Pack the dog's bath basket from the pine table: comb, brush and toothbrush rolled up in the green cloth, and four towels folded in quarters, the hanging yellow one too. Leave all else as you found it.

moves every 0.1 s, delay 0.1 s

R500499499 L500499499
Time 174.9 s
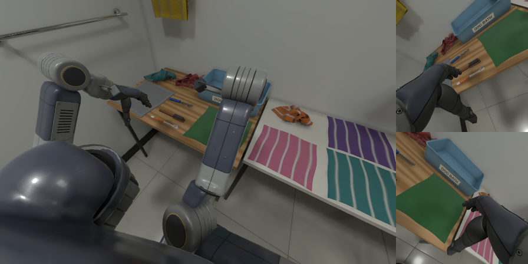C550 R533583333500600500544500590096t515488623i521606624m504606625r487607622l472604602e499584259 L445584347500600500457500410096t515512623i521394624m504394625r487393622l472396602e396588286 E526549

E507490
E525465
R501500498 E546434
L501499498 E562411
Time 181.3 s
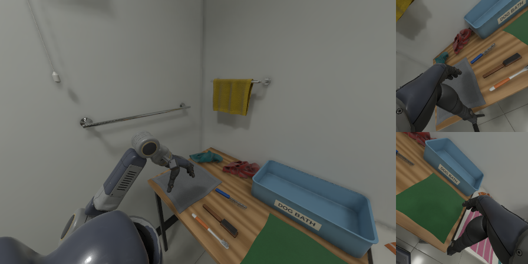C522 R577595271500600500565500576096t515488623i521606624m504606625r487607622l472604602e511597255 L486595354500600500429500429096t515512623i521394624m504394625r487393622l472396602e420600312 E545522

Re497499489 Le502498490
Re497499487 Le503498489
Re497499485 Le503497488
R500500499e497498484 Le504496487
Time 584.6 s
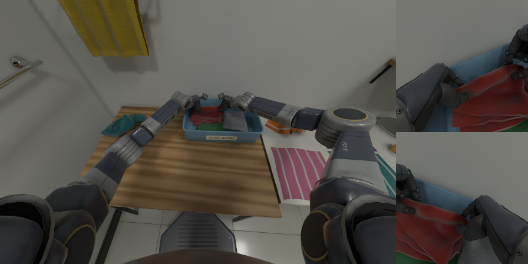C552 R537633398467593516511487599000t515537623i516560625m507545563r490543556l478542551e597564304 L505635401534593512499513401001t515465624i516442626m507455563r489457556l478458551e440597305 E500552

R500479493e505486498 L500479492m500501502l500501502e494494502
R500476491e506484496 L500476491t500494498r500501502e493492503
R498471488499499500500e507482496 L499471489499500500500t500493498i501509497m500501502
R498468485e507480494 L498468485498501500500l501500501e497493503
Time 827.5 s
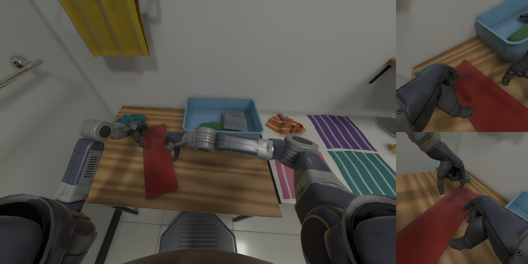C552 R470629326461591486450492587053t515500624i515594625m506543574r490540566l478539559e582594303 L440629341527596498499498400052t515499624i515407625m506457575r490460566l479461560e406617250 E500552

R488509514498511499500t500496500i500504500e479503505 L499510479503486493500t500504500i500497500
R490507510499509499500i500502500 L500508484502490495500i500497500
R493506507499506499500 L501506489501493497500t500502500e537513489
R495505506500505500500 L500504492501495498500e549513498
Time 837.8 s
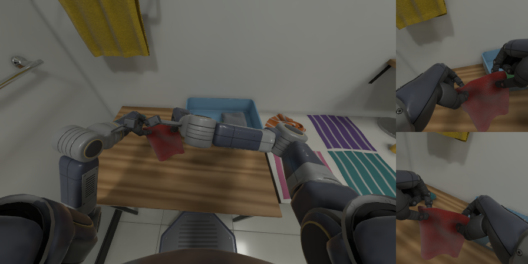C552 R479598334458589516496481598000t515539623i516561625m507545563r490543556l478542551e574587310 L456598331537589526520519404000t517462623i516440624m507455563r490457556l478458551e414621256 E500552

R537497498500504500500e530503487 L536497502500504500500
R539498498500504500500e532504483 L538497502500504500500
R540498498500504500500e532505480 L539497502501504500500
R539498498500504500500e531506477 L539498502501504500500
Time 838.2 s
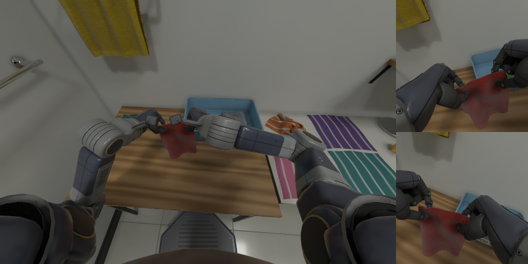C552 R494596333459589518502481598000t515539623i516561625m507545563r490543556l478542551e586588304 L472596332538589523514519403000t518462623i516440624m507455563r490457556l478458551e413617269 E500552

R537498498500505500500e528505477 L537499502500504500500
R534499499500504499500e526504477 L534499502500504500500
R531500500500503499500e524504476 L530499503500503500500
R528499501500503500500e522504476 L528499504500503500500
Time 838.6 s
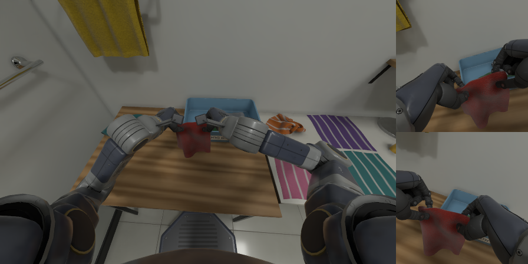C552 R510596333460589521509481598000t514539623i516561625m507545563r490543556l478542551e599591294 L488596333539590521508519402000t518462623i516440624m507455563r490457556l478458551e418613281 E500552

R526499502500503500500e519505477 L526500504
R525500503500502500500e517504476 L525500505501502500500
R525501504500502500500e516503476 L524500506501503500500
R522501504500502500500e513502479 L521501506
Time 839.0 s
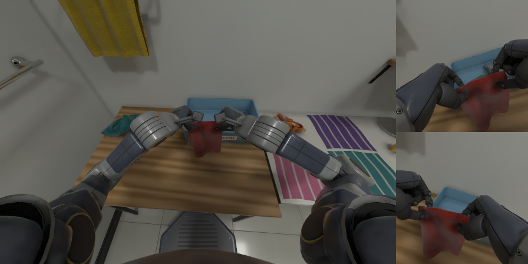C552 R522596334461589522512481597000t514539623i516560625m507545563r490543556l478542551e607593283 L500596335540590519505519402000t518462623i516440624m507455563r490457556l478458551e424609290 E500552

R513500503500502500500 L512500503500501499500
L504499500
hold
hold
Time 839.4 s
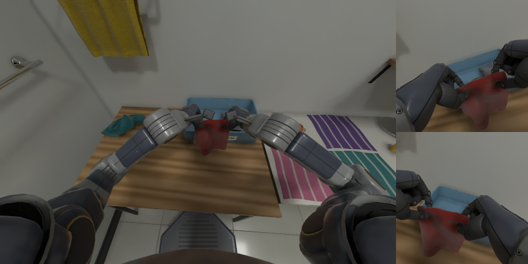C552 R528597336461589523515481597000t514539623i516560625m507545563r490543556l478542551e611593277 L506596337541589519503519402000t518462623i516440624m507455563r490457556l478458551e427608293 E500552

hold
hold
L498500499
hold
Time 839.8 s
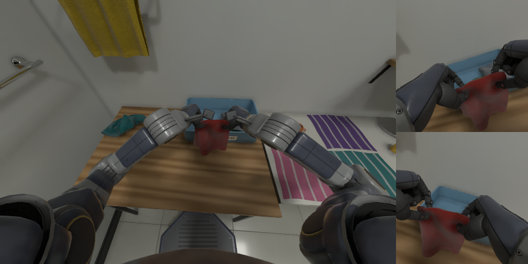C552 R528597336461589523515481597000t514539623i516560625m507545563r490543556l478542551e611593277 L506596337541589519503519402000t518462623i516440624m507455563r490457556l478458551e427608293 E500552

L498500498
hold
hold
hold
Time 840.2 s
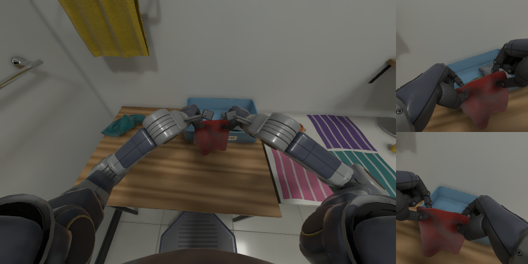C552 R528597336461589523515481597000t514539623i516560625m507545563r490543556l478542551e611593277 L505597337541589519503519402000t518462623i516440624m507455563r490457556l478458551e427608292 E500552

hold
hold
hold
hold
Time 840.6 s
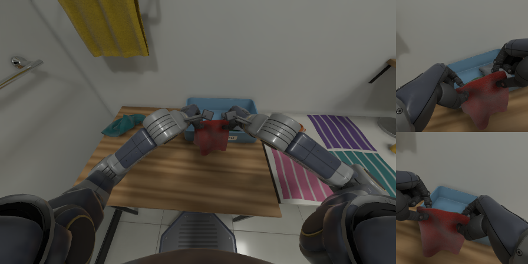C552 R528597336461589523515481597000t514539623i516560625m507545563r490543556l478542551e611593277 L505597337541589519503519402000t518462623i516440624m507455563r490457556l478458551e427608292 E500552

hold
hold
hold
hold
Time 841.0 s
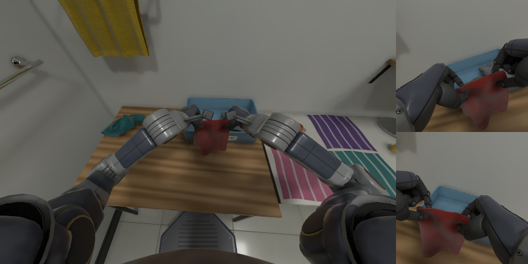C552 R528597336461589523515481597000t514539623i516560625m507545563r490543556l478542551e611593277 L505597337541589519503519402000t518462623i516440624m507455563r490457556l478458551e427608292 E500552

hold
hold
hold
hold
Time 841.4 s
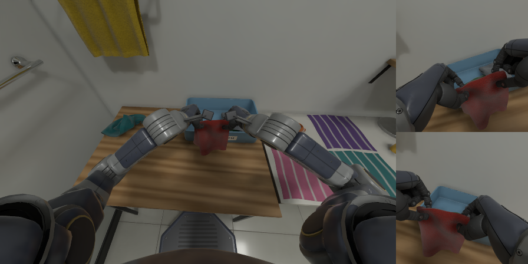C552 R528597336461589523515481597000t514539623i516560625m507545563r490543556l478542551e611593277 L505597337541589519503519402000t518462623i516440624m507455563r490457556l478458551e427608292 E500552

hold
hold
hold
hold
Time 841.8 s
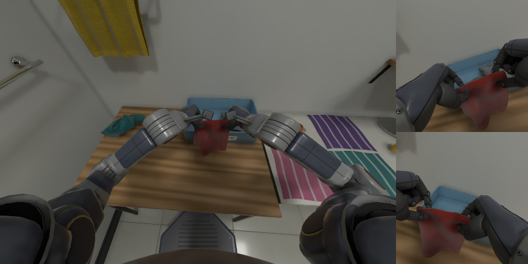C552 R528597336461589523515481597000t514539623i516560625m507545563r490543556l478542551e611593277 L505597337541589519503519402000t518462623i516440624m507455563r490457556l478458551e427608292 E500552

hold
hold
hold
hold
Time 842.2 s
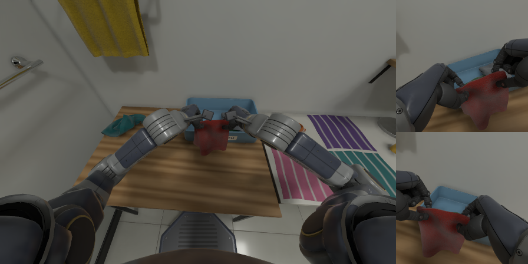C552 R528597336461589523515481597000t514539623i516560625m507545563r490543556l478542551e611593277 L505597337541589519503519402000t518462623i516440624m507455563r490457556l478458551e427608292 E500552

R500503509 L499503510499501500500
R500506520499499500500 L499507521498501500500
R500508526498499500500 L498508526498501500500
R500508526498499500500 L498508526e497496502
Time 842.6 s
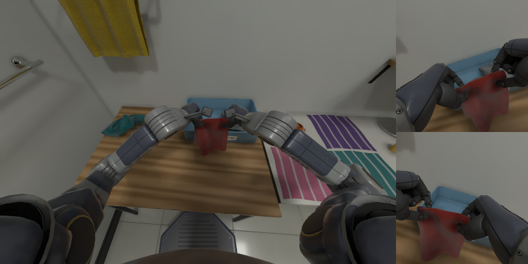C552 R528598340461590522514482597000t514539623i516560625m507545563r490543556l478542551e610594278 L505598342541590517502518402000t518462623i516440624m507455562r490457556l478458551e426608293 E500552

R500509525498499500500 L499508526499501500500e497495504
R500509525498499500500 L499508526498501500500e499495504
R500509525 L499508526498500500500e501495505
R500509525499499500500 L498509526498500500500e501495505
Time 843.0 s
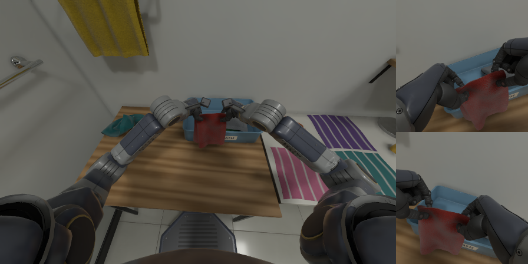C552 R528602352461590518512486598000t514539623i516560625m507545563r490543556l478542551e608593281 L505602353541590513500514401000t518463623i516440624m507455562r490457556l478458551e426606294 E500552

R501509526498499500500 L499510526498501500500e501495505
R500509527498499500500 L499509527498501500500
R500510527498499501500 L499510527498501500500
R501510527497499501500e493494513 L499510527498501500500
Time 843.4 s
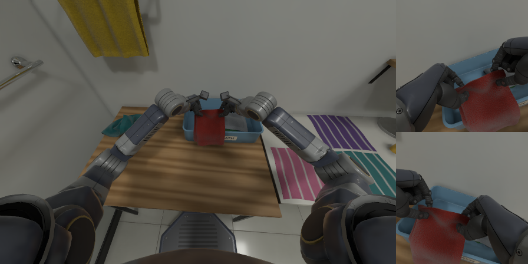C552 R528607363461591514511489599000t514538623i516560624m507545563r490543556l478542551e606592286 L505607364540591509499511401000t518463623i516441624m507455562r490457556l478458551e427604296 E500552

R501510526497499500500t502510497e493492514 L499510527498501500500
R500511526498499500500e491494514 L499511527498501500500
R500511526499499500500 L499511527498501499500
R501511526499499500500i501489497 L499511526498501499500
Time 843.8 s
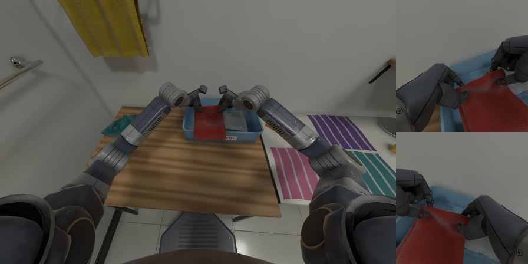C552 R528612375460591509509494599000t514538623i516560624m507545563r490543556l478542551e602589291 L505612376540591505497507400000t518463623i516441624m507455562r490457556l478458551e429600300 E500552

R501511526498499500500 L499511526499501500500
R501511525i502488496 L500511525499500500500
R501511522499500500500t502511496i502488496 L500511522499500500500
R501512519498500500500t502512496 L499511519499501500500
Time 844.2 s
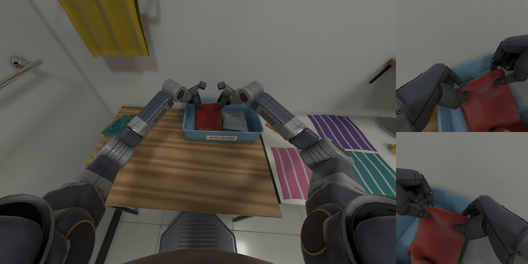C552 R529617386459591506507497600000t514538623i516560625m507545562r490543556l478542551e597588296 L505617387541591501495503400000t518463623i516441624m507455562r490457556l478458551e433597304 E500552

R501512516e489496510 L500511516499501500500
R501511513500499500500 L500511514
R501511511 L500512512500500500500
R501512510500500500500 L500512510
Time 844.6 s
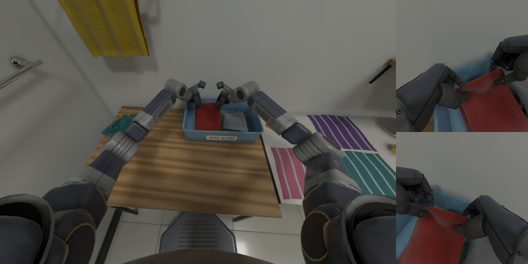C552 R529623393459591503506499600000t515538623i516559625m507545562r490543556l478542551e593587300 L506623395541591499494501400000t518463623i516441624m507455562r490457556l478458551e437594306 E500552

R501512508 L500512508500500500500
R501511506 L500511506499500500500
R500507502500500500500 L499506502
hold
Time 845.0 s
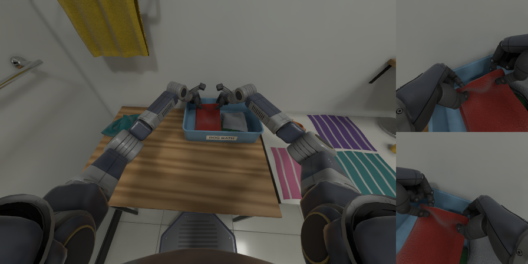C552 R529629397459591503506500600000t515538623i516559625m507545562r490543556l478542551e589588302 L506629399541591497494500400000t518463623i516441624m507455562r490457556l478458551e441593308 E500552

hold
hold
hold
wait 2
R501504500499500500500 L500504500
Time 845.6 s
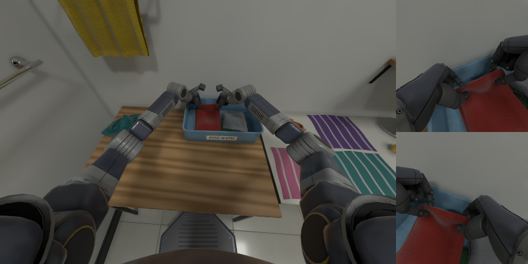C552 R529629398459591503506500600000t515538623i516559625m507545562r490543556l478542551e589588302 L506629399541591497494500400000t518463623i516441624m507455562r490457556l478458551e441593308 E500552

R502509501498499500500 L501509501499501500500
R501509501498499500500 L501509501498501500500
R500506501498499500500 L500506501498501500500
R500502500
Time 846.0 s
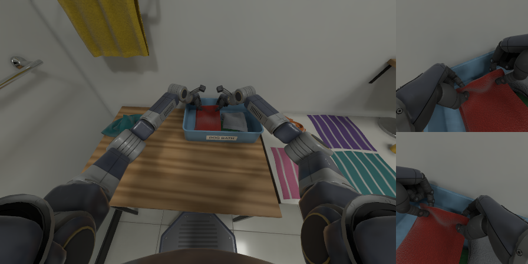C552 R530632398459591500505502600000t515538623i516559625m507545562r490543556l478542551e588589302 L506632400541591496493498400000t518463623i516441624m507455562r490457556l478458551e443593308 E500552

L499500500
R500498499t502508498i501492498m500500502r500499502l500499501
Rt501498500i499500500m500499504r500499504l501498503
R500499500t501491501i499506501m500499509r500498508l501498507 Lt498495499i501505499m500500502r500501502l500501501
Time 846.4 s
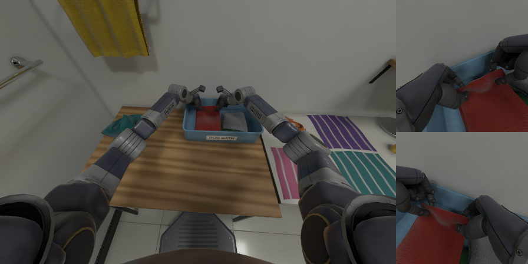C552 R530633399459591499505503600000t515538624i516559625m507545563r490543556l478541551e587589303 L506633400541591494492497400000t518463623i516441624m507455562r490457556l478458551e444593308 E500552

Rt501491500i499506500m500499506r500499505 Lt498503501i500499501m500501507r500501504l501501503
Rt500492500i499505500 Lt497508501i499494501m500503508r500503507l501502507
Rt499497500m500500502r500500502l500500502 Lt497509501i499494501m500501508r500502507l501501504
Ri499500500 Lt498507501i499495501r500501505
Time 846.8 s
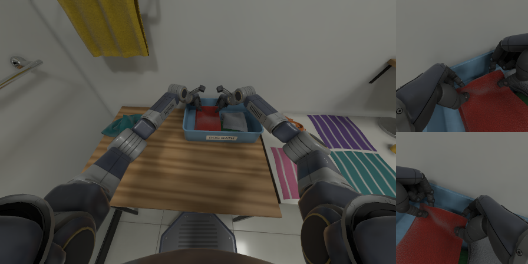C552 R530633399459591499505503600011t516528624i515566625m507544570r490541563l479539558e587589303 L506633400540591494493497400004t517467624i516438625m507457568r490459560l478460554e444592308 E500552

Rt500497500i500503500m500500502r500500502 Lt500506500i500496500m499499503l500500502
Rm499500502 L500499499t500504500i500497500r500500502
Rr500499501
Rm500500502 Lm500500501l500500501
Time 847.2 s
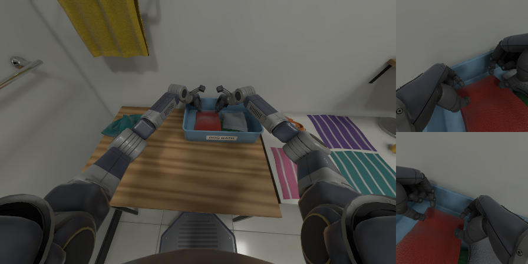C552 R530633399459591499505503600016t515525624i515568625m507544573r490541565l479539559e587589303 L506633400541591494493497400016t515475624i515432625m506457574r490460565l478460558e444592308 E500552

R500499500m500500501 L500498499i500499500
R500496500 L500496500
R499492500501500500500t500499500i500501500 L499492500501499500500l501501501e499495503
R499487500502501500500 L499487500e497493503
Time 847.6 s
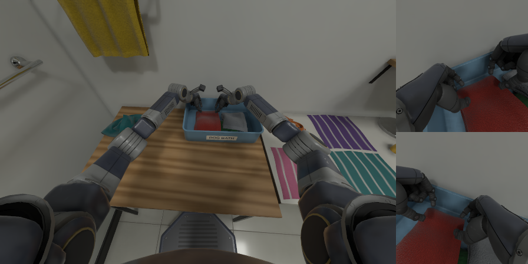C552 R530632399459591499505503600017t515524624i515569625m506544574r490540566l479539559e587588303 L506632401541591495493497400017t515476624i515431625m506457574r490460566l478460559e444592309 E500552

R500484501 L499484501502499500500t500501500i499499500
R500482501501500500500 L500482500
R500481500502501500500t500499500i500501500e503490504 L500481499501500500500i500499500
R500480497503501499500 L499480497503499500500i500499500
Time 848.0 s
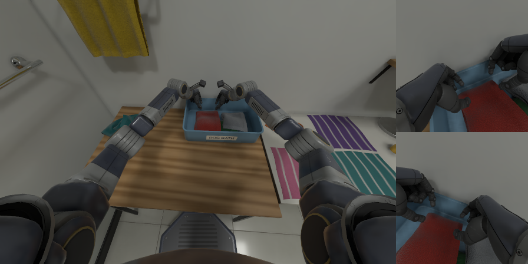C552 R530625400459591502506501600018t515524624i515570625m506544574r490540566l479539559e588586304 L506625401540591497494500400018t515477624i515430625m506457574r490460566l479461560e442590310 E500552

R500481494504501499500 L498480495504498500500t500501500i500499500
R500480491504502500500 L497481491504498500500
R501479488504502500500t500499500i500501500 L496480489504498500500t500501500i500499500
R501478485504502500500 L496479486504498500500
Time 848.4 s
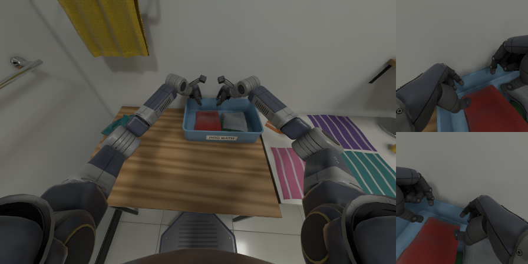C552 R530617398459591508508495600019t515523624i515571625m506544574r490540566l479539559e592584302 L506617399540591504497505400019t515477624i515429625m506457574r490460566l479461560e439590309 E500552

R501478483504502500500t500499500 L495477483504499499500t501501500i500499500
R501477481504502500500t500499500e513496492 L495476481504499499500e485503495
R501477481504501500500 L495477482504498500500t500501500
R501486488 L496486488
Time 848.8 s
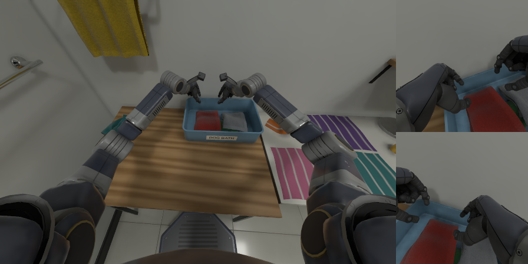C552 R531607391460590515512488599021t515522624i515572625m506544574r490540566l479539559e598583299 L504607393541591511499512401021t515478624i515428625m506457574r490460566l479461560e433592307 E500552

R500495495
L500500499
hold
hold
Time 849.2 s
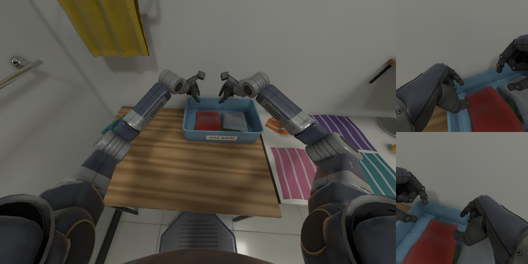C552 R531605389460590516511487599021t515522624i515572625m506544574r490540566l479539559e600583297 L503605391541591512500513401021t515479624i515428625m506457574r490460566l479461560e431593306 E500552

hold
hold
R499499499 L500498499
hold
hold
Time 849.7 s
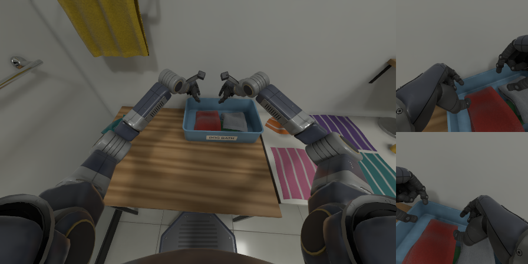C552 R531605389460590516511487599021t515522624i515572625m506544574r490540566l479539559e600583297 L503605391541591512500513401021t515479624i515428625m506457574r490460566l479461560e431592306 E500552

hold
R493496491501497500500t500499500i499501500 L484495488502499503500t500501500i500499500
R486492483501493500500 L468491478503497505500
R482490480501491500500i500501500 L461490474503496506500
R481491481501490500500t500499500i500502500 L461491475503496507500t500501500i500499500e475506485
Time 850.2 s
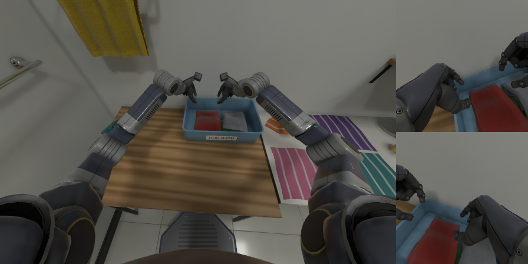C552 R528603386459590515506487599022t515521624i515572625m506544574r490540566l479539559e600583296 L496603386537592515501515401022t515479624i515428625m506457574r490460566l479461560e426595303 E500552

R480494482501490500500i500501500 L461494479503496507500e475504484
R480495483501491500500t500498500i500501500 L461496482503496507500t500501500i500499500
R478496483501491500500 L461497484503496507500t500501500
R477497482501490500500i500501500e497499503 L460498487503496507500
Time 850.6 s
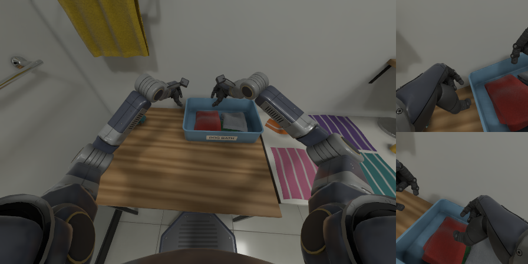C552 R520600378458590510492485599023t515520624i515574625m506544574r490540566l479539559e600583297 L479600378526594522506521402023t515480624i515427625m506457574r490460566l479461560e416598296 E500552

R476498482501490500500e496499504 L459499491502496507500
R475499483502490500500e495500504 L459500494501496506500t500501500i499499500
R474501483502490500500 L459502495500495505500
R473501483501490500500i500501500 L459504495501495505500i500499500e485503482
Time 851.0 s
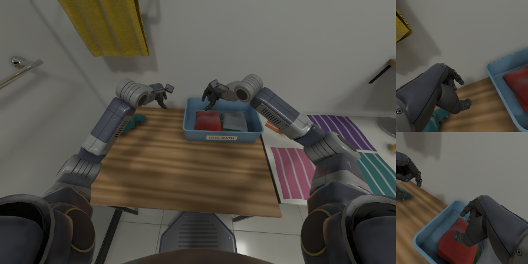C552 R509600371457590506478483596025t515519624i515575625m506544574r490540566l479539559e599583298 L461600374516595526510525404024t515481624i515426625m506457574r490460566l479461560e408600288 E500552

R471501483501490500500 L459505495501495505500e486503481
R470501484502490500500t501499500 L458506495501496504500e488504481
R469503484502490500500 L458507496501496505500e490505480
R468504484501490501500t500499500 L458509496501495505500e492506480
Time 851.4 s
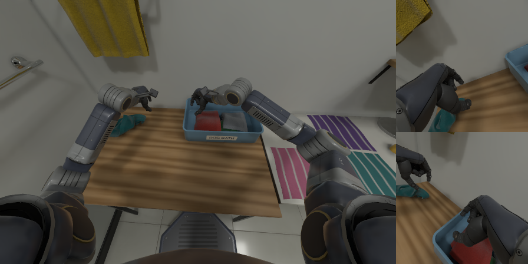C552 R497601364456590501463481591025t515519624i515575625m506544574r490540566l479539559e594584301 L442602372507596528515527405025t515481624i515425625m506457574r490460566l479461560e402602279 E500552

R466504484502490501500 L458510496501495505500e493506480
R465505484502490500500t500499500i500501500 L457511497501495505500t500501500e494506480
R464506484502490500500 L456513497501495505500e496506481
R466506485501491500500 L459514497501496504500e498506483
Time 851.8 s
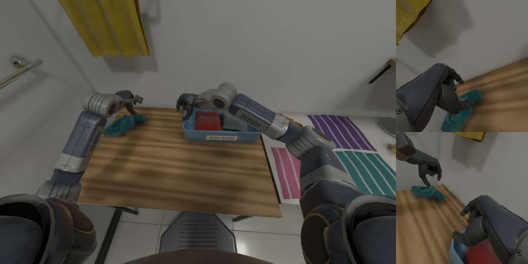C552 R482603357456590497450479584026t515518624i515576625m506544574r490540566l479539559e587584305 L423607371498595530520530407025t515481624i515425625m506457574r490460566l479461560e399605270 E500552

R479504490501495500500 L475508498500497503500e498503490
hold
hold
hold
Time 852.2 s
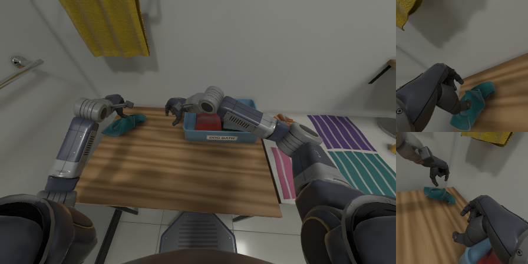C552 R472605353457590494443478579027t515518624i515576625m506544574r490540566l479539559e581584308 L412611371493595530522531408026t515482624i515425625m506457574r490460566l479461560e399606265 E500552

L501499499
hold
hold
R501500500 L501500500
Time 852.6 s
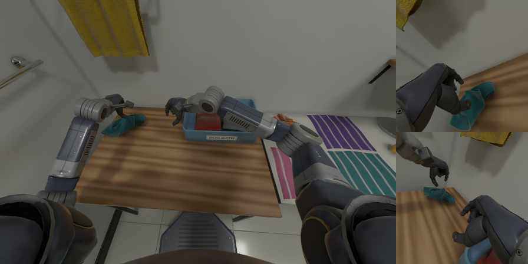C552 R472605353457590494443478579027t515518624i515576625m506544574r490540566l479539559e581584308 L412611371492595530522531408026t515482624i515425625m506457574r490460566l479461560e398606265 E500552

hold
hold
hold
L493504505496500495500t500499500
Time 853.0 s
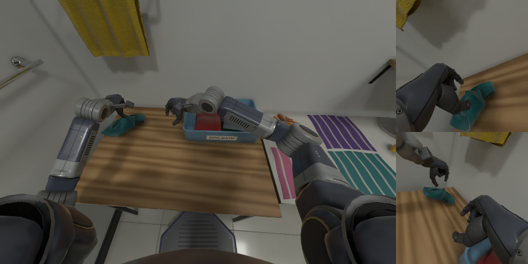C552 R472605353457590494443478579027t515518624i515576625m506544574r490540566l479539559e581585308 L412611371492595530522531408026t515482624i515425625m506457574r490460566l479461560e398606265 E500552

L485510512492499491500i500501500
L482512515490498490500t500494499i500505499m500500499r500500499l500500499
L482512515490498489500t500498500i499502500m500500499r500499500l500499500
L482511514491498489500t500496500i500504500r500500499
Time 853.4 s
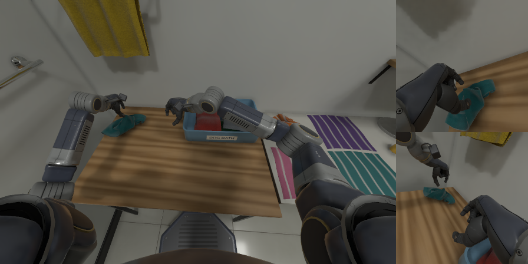C552 R472605353457590494443478579027t515518624i515576625m506544574r490540566l479539559e581585308 L406616376504598518527516405021t515479624i515428625m506457574r490460566l479461559e397602270 E500552

L482511514491498490500t500501500i500499500m500500501r500500501l500500501
L482511514490498490500i500500501r500500501
L482512514490498490500t501500500i500501500r500499500
L482512514491498490500t500494499i500506499m500500499r500500498l500500499
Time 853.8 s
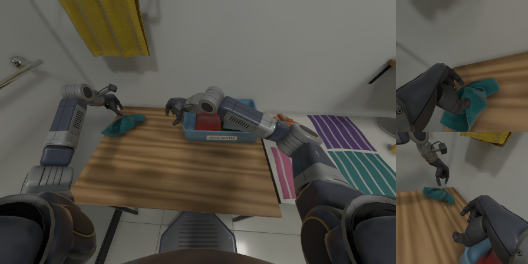C552 R472605353457590494443478579027t515518624i515576625m506544574r490540566l479539559e581585308 L398621382520598503531497405022t515479624i515427626m506457574r490460567l479461560e396595279 E500552

L484511513492498490500t500499500i500501499m500499500r500500499l500500499
L491507507495499494500i500499500
L497502501m500500501r500500501
Ll500500501
